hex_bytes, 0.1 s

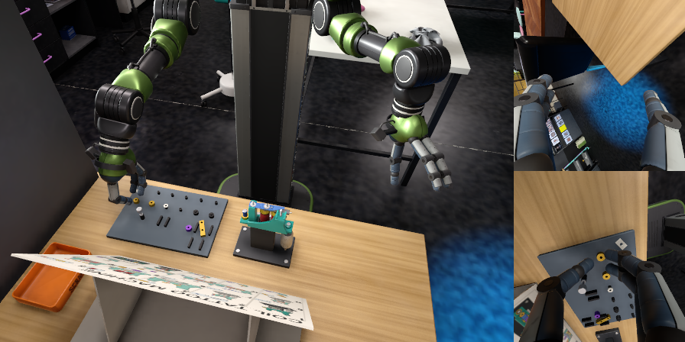R -302 637 532, 3 100 5, 37 -5 93, 15, tips 0 -16 145, 12 16 147, -12 16 147. L 342 525 480, 21 72 -66, -21 70 69, 126, tips 0 75 145, 12 -74 147, -12 -74 147. Base. Camera 1533, 1 72 69, 100 -1 0

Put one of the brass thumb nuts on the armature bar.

7F97FC85180D80F801E1E800800800800800800800800800800800800800800800000800800800800800800800800800800800800
